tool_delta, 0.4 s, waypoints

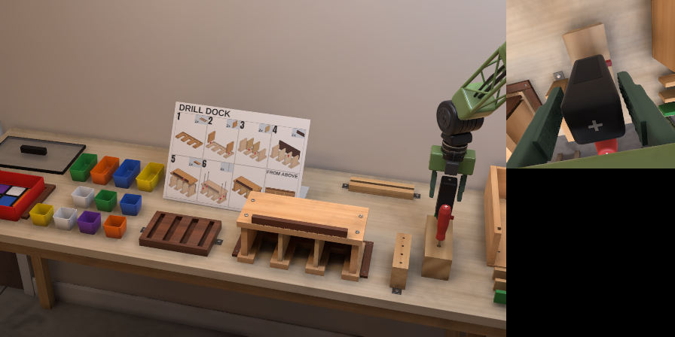R 520 1051 1560, -1 100 -1, 97 0 -24, 61. Base. Camera 1224, 0 53 85, 100 -1 0

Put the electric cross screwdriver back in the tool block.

R500500457499500499511 B500500500
